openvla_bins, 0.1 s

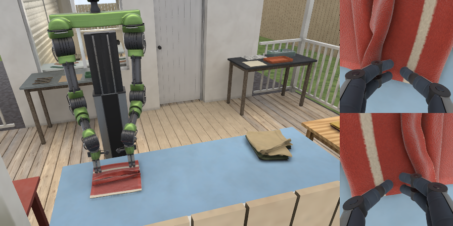R -452 363 1551, 8 96 28, 23 26 -94, 10, tips 0 -14 145, 12 13 147, -12 13 147. L -246 334 1588, 8 96 28, -22 -26 94, 11, tips 0 15 145, 12 -13 147, -12 -13 147. Base. Camera 1857, -4 -89 -45

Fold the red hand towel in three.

127 128 133 131 127 129 20 128 128 128 128 128 128 128 128 128 127 129 133 132 128 129 21 128 128 128 128 128 128 128 128 128 128 128 128
